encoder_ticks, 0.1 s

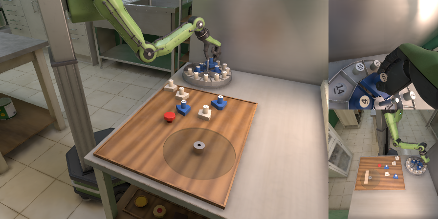R joints 26 7 90 -79 11, 622 -225 94, 2 -1 -100, 98 -20 2, 15, tips 15 31 124, 24 61 125, 6 62 125, -10 42 56. Torso joints 725. Base. Camera -134 -1204 568, 36 75 -56, 90 -44 -1
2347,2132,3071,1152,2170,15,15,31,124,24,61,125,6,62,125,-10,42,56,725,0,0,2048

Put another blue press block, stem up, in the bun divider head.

2344,2132,3067,1159,2170,0,16,45,119,22,54,123,6,55,123,-10,41,57,725,0,0,2048
